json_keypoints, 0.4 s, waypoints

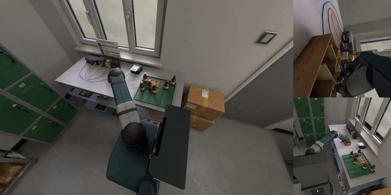R 557 -620 821, -2 -63 -78, 94 -27 20, 0, tips 13 39 124, 17 59 124, 7 46 62. Base. Head -72 54. Camera -37 104 1606, 18 -55 -81, -95 -32 0
{"arm": {"points": [559.4, -544.1, 913.9, 548.1, -617.2, 818.9, 566.9, -622.6, 822.9], "thumb": [12.9, 39.4, 124.0], "index": [16.8, 59.3, 124.5], "middle": [7.0, 45.6, 62.1]}, "base": [0.0, 0.0, 0.000], "head": [-1.249, 0.949]}

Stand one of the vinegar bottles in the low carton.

{"arm": {"points": [558.2, -525.5, 987.4, 544.0, -597.7, 891.6, 570.1, -605.0, 897.1], "thumb": [15.1, 30.6, 124.0], "index": [15.7, 61.7, 125.5], "middle": [6.5, 44.8, 71.6]}, "base": [-0.3, 0.0, 0.000]}
